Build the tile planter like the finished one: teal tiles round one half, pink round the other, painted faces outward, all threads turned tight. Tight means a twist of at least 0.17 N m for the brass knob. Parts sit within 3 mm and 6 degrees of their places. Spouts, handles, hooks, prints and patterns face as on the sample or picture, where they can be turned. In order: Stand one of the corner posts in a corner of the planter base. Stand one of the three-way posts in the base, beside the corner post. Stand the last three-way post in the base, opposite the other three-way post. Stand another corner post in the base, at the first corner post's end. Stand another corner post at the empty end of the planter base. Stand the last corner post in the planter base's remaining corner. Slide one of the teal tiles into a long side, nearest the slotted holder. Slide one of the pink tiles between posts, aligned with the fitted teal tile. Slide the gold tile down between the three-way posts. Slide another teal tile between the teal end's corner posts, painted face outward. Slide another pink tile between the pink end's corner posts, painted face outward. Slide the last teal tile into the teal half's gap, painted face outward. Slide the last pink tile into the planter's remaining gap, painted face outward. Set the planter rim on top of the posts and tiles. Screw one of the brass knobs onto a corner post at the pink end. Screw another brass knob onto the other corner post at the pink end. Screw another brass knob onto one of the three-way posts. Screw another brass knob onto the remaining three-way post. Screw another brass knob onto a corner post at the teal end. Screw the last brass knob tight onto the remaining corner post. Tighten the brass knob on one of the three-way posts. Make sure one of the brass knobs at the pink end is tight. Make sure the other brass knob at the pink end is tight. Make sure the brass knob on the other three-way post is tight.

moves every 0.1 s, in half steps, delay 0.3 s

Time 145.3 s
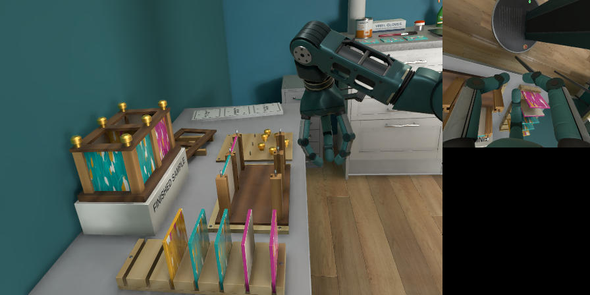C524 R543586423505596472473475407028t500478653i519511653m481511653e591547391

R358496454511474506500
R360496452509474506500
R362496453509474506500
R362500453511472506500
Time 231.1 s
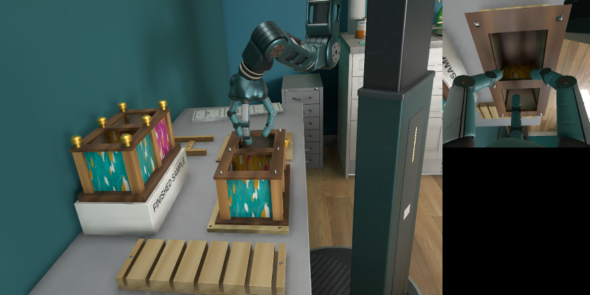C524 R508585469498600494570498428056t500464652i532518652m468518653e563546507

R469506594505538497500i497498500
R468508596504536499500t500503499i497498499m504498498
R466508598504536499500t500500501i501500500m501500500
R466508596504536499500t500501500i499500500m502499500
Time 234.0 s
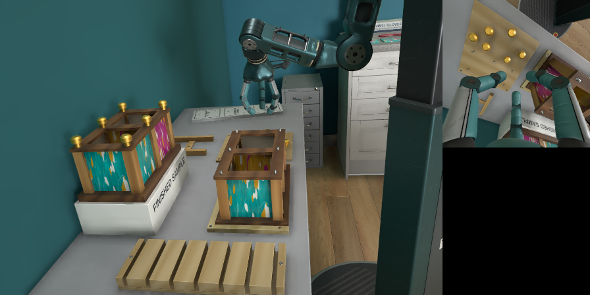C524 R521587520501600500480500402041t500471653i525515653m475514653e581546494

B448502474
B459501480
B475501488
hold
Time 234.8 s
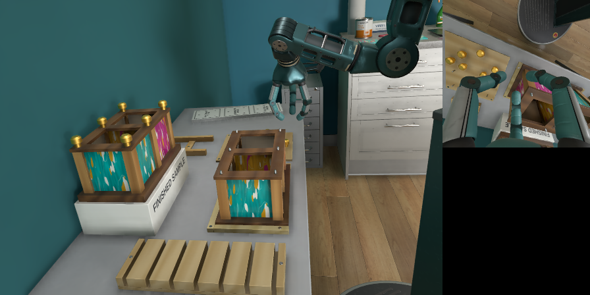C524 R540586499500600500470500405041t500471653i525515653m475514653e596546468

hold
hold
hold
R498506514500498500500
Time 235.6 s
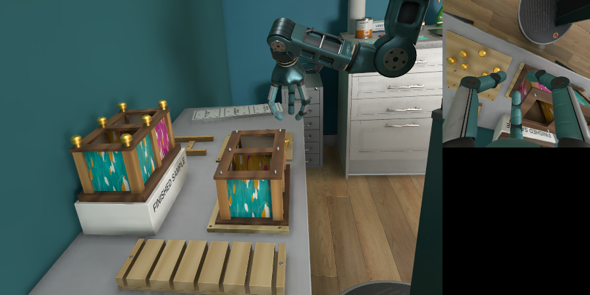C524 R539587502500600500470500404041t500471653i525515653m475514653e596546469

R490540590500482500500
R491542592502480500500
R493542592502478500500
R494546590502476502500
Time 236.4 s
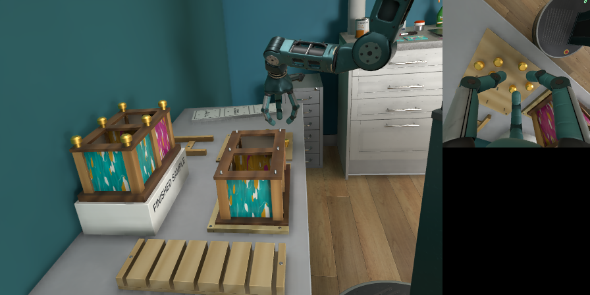C524 R537603535501600499496499400041t500471653i525515653m475514653e589543479

R500526512
R500512500
hold
hold
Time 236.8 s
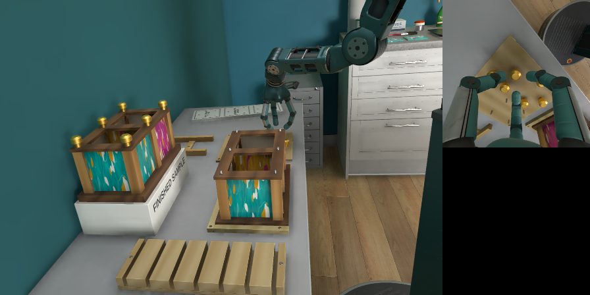C524 R536612545501600499507499400041t500471653i525515653m475514653e586541486

hold
hold
R500506500
R498514500t500504500i497498500m503498500
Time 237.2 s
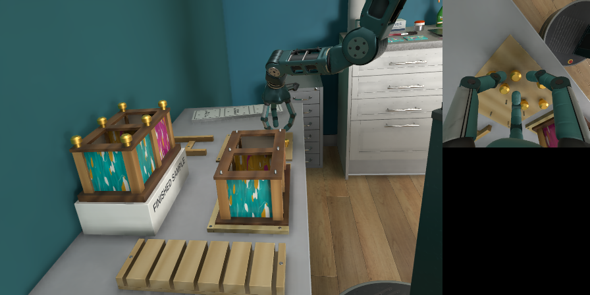C524 R536613545500600500507500400041t500471653i525515653m475514653e586541486

R498526500500498502500t500506500i495497500m505497500
R498534500t500506500
R502530500t500506500i495497500m505497500
R500520500t500506500i495497500m505497500
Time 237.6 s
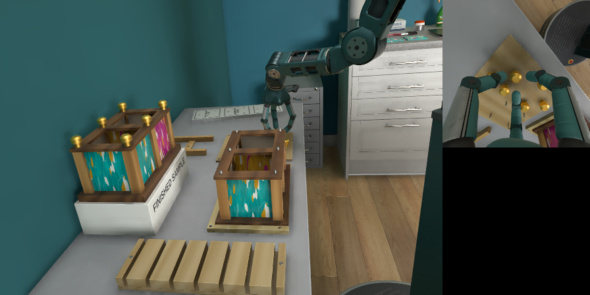C524 R535615545500600500507500400038t500473653i524514653m476514653e585540486

Rt500506500i495497500m505497500
Rt500506500i495497500m505497500
R500500500t500502499i498499499m502499499
Rt500505497i494496496m507496496
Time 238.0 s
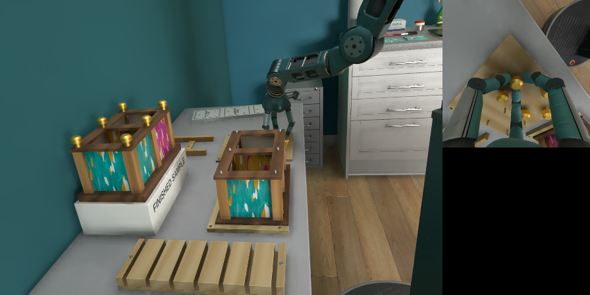C524 R535621545500600500508500400024t500481653i518510653m482510653e584540487

Rt500508496i490494494m511494494
Rt500509496i488493494m512493494
R500498500t500509496
R500488500
R501476496500498500500
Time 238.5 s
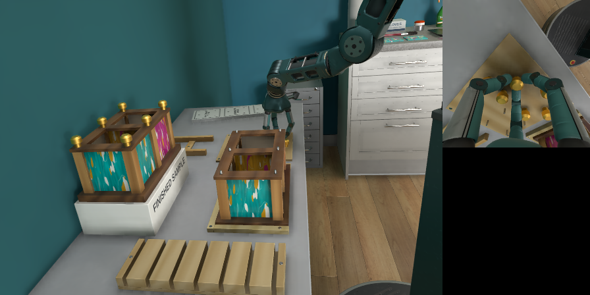C524 R535621545499600500508500400021t500482653i517510652m484509653e584540487

R498456479500488498500
R494438456500476498500
R492424423500462498500
R490416397500450498500
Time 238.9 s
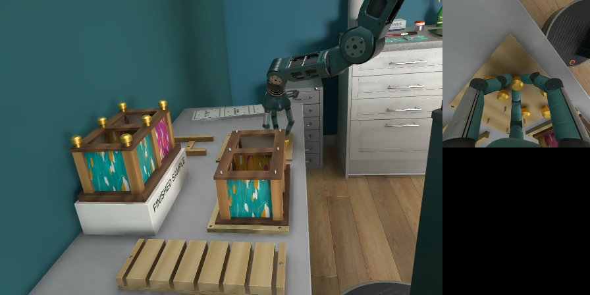C524 R535618545499600500508500400020t500483652i517510652m484509652e585540487

R489416380500444498500
R486416376498442498500
R486420374498442500500
R488426376496440501500
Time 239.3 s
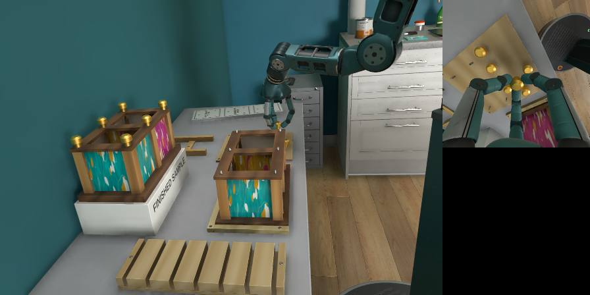C524 R534604531501600501532501405020t500483652i517510652m484509652e594545476

R490440386496444501500
R492452401496448501500
R494476424498456500500
R494498446498466500500
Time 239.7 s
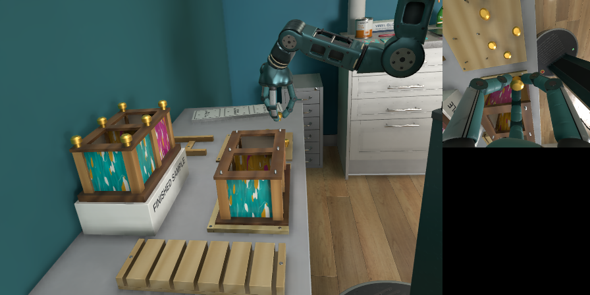C524 R531587505500600501568501426020t500483652i517510652m484509652e603546468

R495512471498480500500
R498514489
R500510498
hold
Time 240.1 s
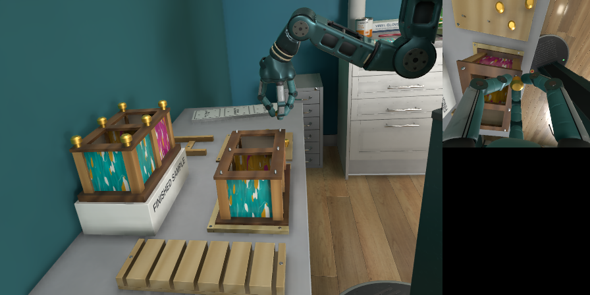C524 R530581489500600501587501451020t500483652i517510652m484509652e606547466

hold
hold
hold
R500502502
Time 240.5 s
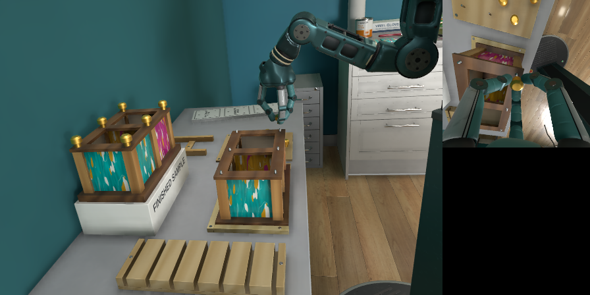C524 R530583487500600500589500454020t500483652i517510652m484509652e607547466

R500506502
R500508502
R500508500
R500508500
R500510502
R500510502
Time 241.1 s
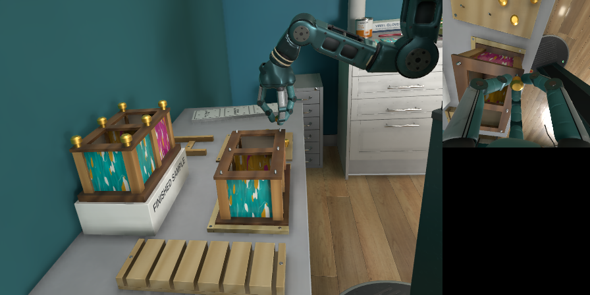C524 R530584488500600500589500454020t500483652i517510652m484509652e607547466

R502510500
R500508500
R500508500
R500508500
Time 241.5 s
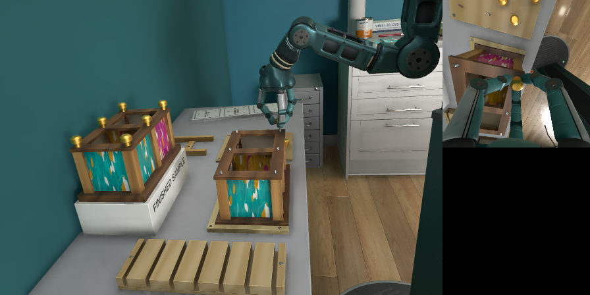C524 R530586488500600500589500454020t500483652i517510652m484509652e607547466

R500500500
hold
hold
hold
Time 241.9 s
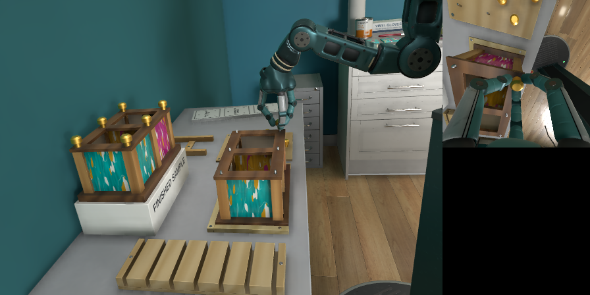C524 R530587488500600500589500454020t500483652i517510652m484509652e608547466

hold
hold
R500492500
R498484500
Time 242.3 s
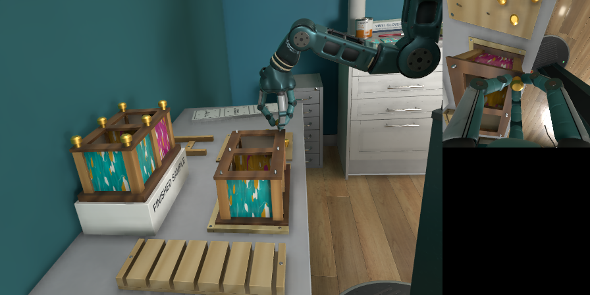C524 R530587488500600500589500454020t500483652i517510652m484509652e608547466

R498480500
R500482500
R502488500
R502494500
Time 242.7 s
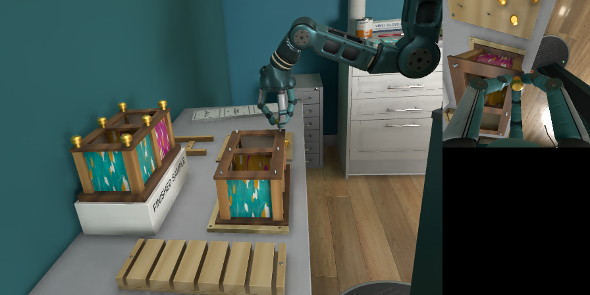C524 R530586488500600500589500454020t500483652i517510652m484509652e607547466

hold
hold
hold
R500502500
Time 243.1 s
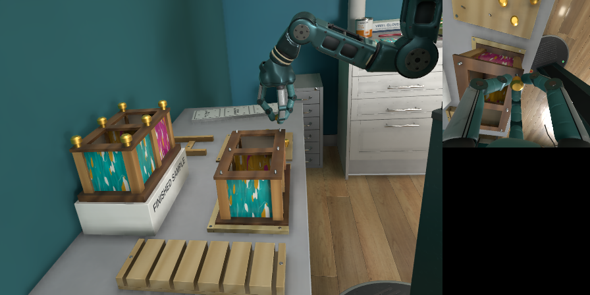C524 R530583488500600500589500454020t500483652i517510652m484509652e607547466

R500508500
R500512500
R500512500
R500510500
R500510500
R500510500
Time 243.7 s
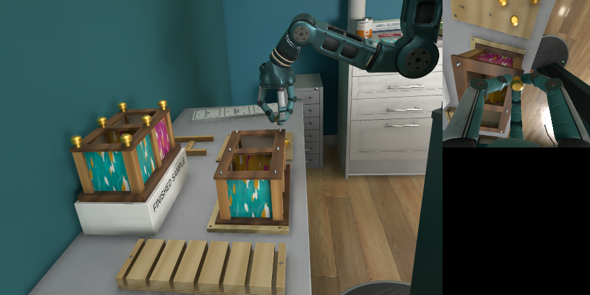C524 R530585488500600500589500454020t500483652i517510652m484509652e607547466

R500510500
R500508500i489493495m511495494
R500506500i489493495m511495494
R500500500i489493495m511495495
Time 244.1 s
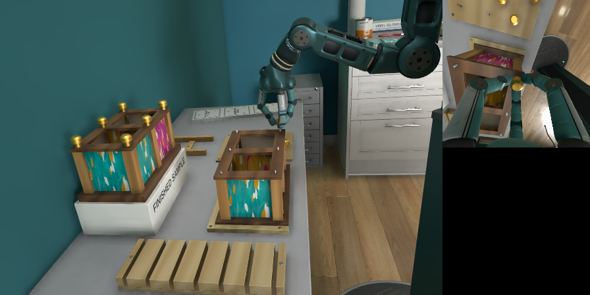C524 R530587488500600500589500454020t500483652i517510652m484509652e608547466

Ri489493495m511495495
Rm511495495
Rm511495495
Rm511495495
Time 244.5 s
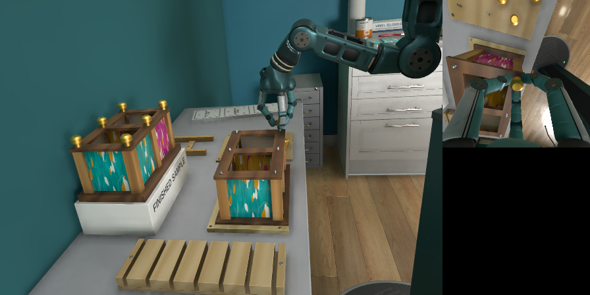C524 R530587488500600500589500454020t500483652i517510652m484509652e608547466

Rm511495495
Rm511495495
R500502500m511495495
R500506500m511495495
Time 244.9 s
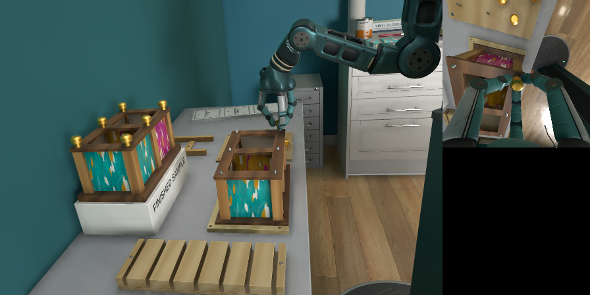C524 R530587488500600500589500454020t500483652i517510652m484509652e608547466

R500508500m511495495
Rm511495495
R500504502t500506497i492495496m508497497
R500506502t500507497i491494496m509496496
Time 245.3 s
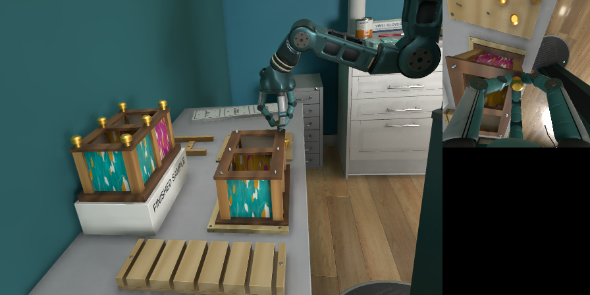C524 R530588488500600500589500454020t500483652i517510652m484509652e608547466

Rm510496496
R500506502t500508497i490493495m512495495
Rt500508496i489493494m512495494
R500504502m512495494
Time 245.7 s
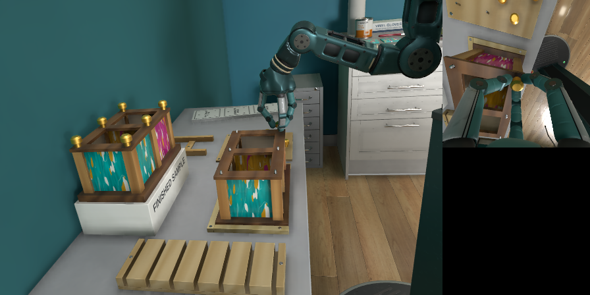C524 R530589488500600500589500454020t500483652i517510652m484509652e608547466

R500502500m512495495
R500502502m512495495
R497500504m512495495
R499500504m512495495
R499502504m512495495
R500504502m512495495
R500506502m512495495
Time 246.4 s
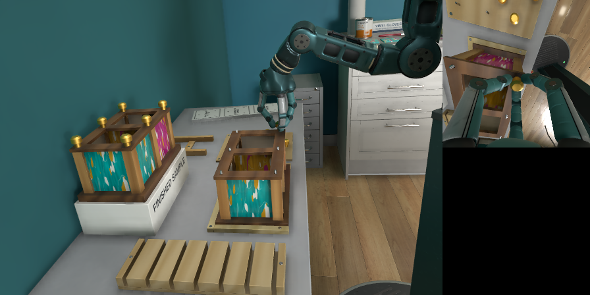C524 R530589488500600500589500454020t500483652i516509652m484509652e608547466

Rm512495495
R500508502m512495495
R500508500m512495495
Rm512495495
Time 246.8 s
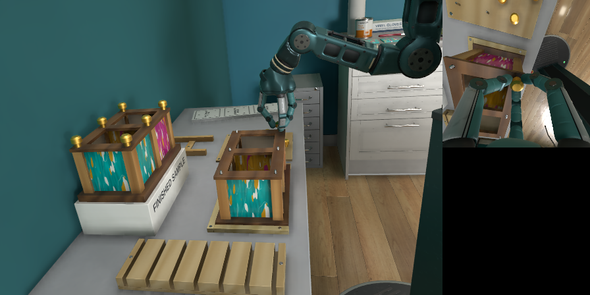C524 R530589488500600500589500454020t500483652i516509652m484509652e608547466

Rm512496495
R500506500m512496495
Rm512496495
R500506500498500498500m512496495
R500506502m512496495
Rm512496495
R504502501m512496495
Rm512496495
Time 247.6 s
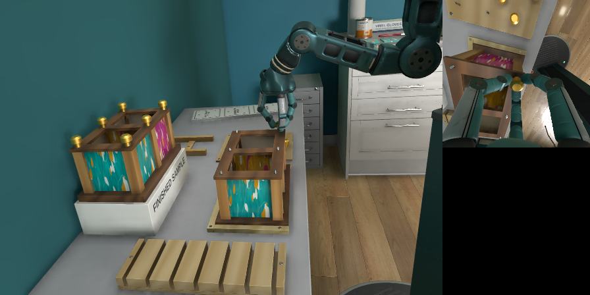C524 R530589488500600500589500454020t500483652i516509652m484509652e608547466

R502502502m512496495
R502500498m512496495
R504502499m512496495
R502502498m512496495
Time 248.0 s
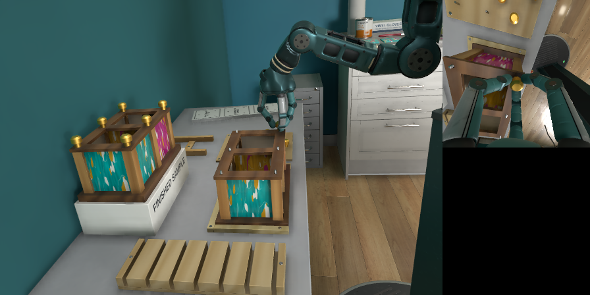C524 R530589488500600500589500454020t500483652i516509652m484509652e608547466

R500500498m512496495
R500502498m512496495
R503504496m512496495
R503506496m512496495
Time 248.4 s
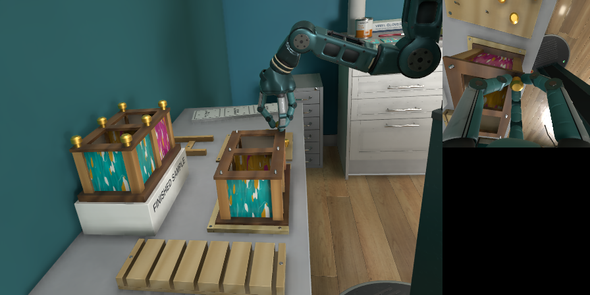C524 R530589487500600500589500454020t500483652i516509652m484509652e608547466

R501506496m511496495
Rm511496495
R499504496m511496495
R498502498m511496495
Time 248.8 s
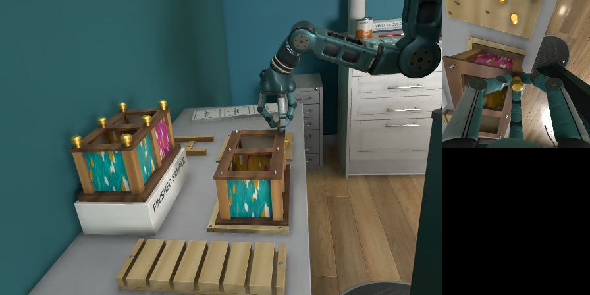C524 R530589487500600500589500454020t500483652i516510652m484509652e608547466

Ri489493495m511496495
R499504496m511496495
R499506496m511496495
R500506498m511496495
R500508498m511496495
Rm511496495
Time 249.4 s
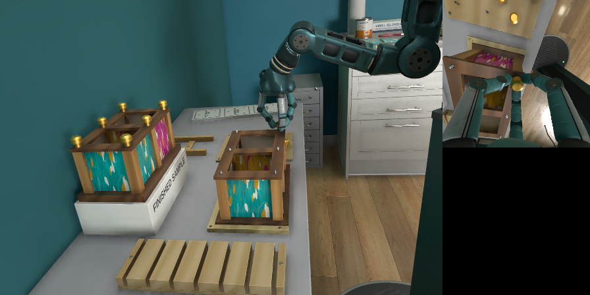C524 R530589487501600500589499454020t500483652i517510652m485509652e608547466

R498506500i489493495m511496495
R498502500i489493495m511496495
Ri489493495m511496495
R500506500m511496495
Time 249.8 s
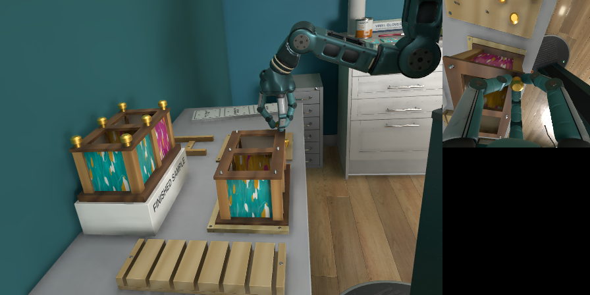C524 R530589487500600500589500454020t500483652i517510652m485509652e608547466

Rm511496495
R500508498m511496495
R500506500m511496495
R498504502m511496495
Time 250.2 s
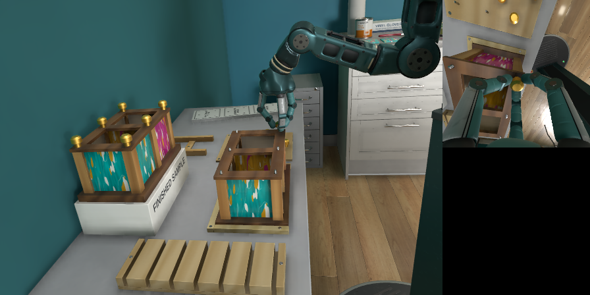C524 R530589487500600500589499454020t500483652i517510652m484509652e608547466

R500502502m511496495
R502504500t501508497m511496495
Ri489493494m511496495
R502506500m511496495
Rm511496495
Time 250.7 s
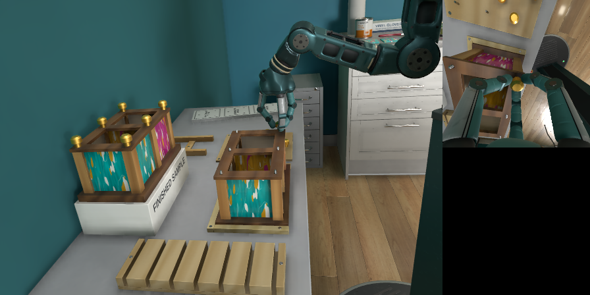C524 R530589488501600500589499454020t500483652i517510652m484509652e607547466

R500506502i489493495m511496495
R501504504i489493495m511496495
R503504505i489493495m512496495
R503504505i489493495m512496495
R503500505i489493495m512496495
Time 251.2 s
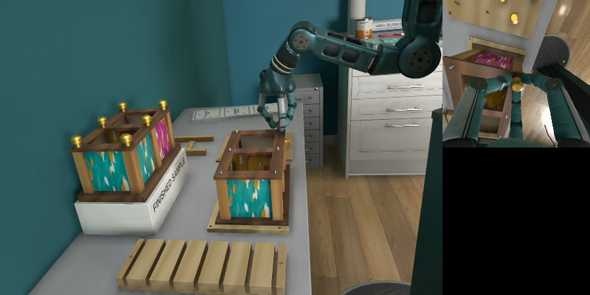C524 R530589488500600500589499454020t500483652i516509652m484509652e608547466

R504502503i489493495m512496495
R502504502i489493494m512496495
R502506502m512496495
Ri489493495m512496495
